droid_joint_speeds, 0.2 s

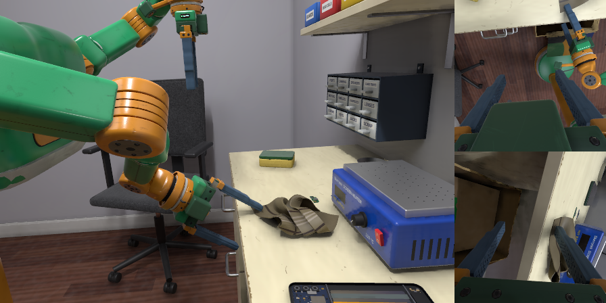R joints 74 -14 -128 90 18 -78 -147, 396 95 716, 78 21 -59, 57 15 80, 80. L joints 130 57 -93 101 -61 115 -130, 308 230 991, 0 0 -100, 0 -100 0, 80. Torso joints 680. Camera 362 -443 1017, 2 96 -26, 100 -3 -6

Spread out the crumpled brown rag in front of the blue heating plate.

[-0.13, -0.11, -0.19, 0.24, -0.29, -0.51, 0.27, 0.25, -0.01, -0.01, 0.00, -0.02, -0.01, 0.00, -0.01, 0.00, 0.000]
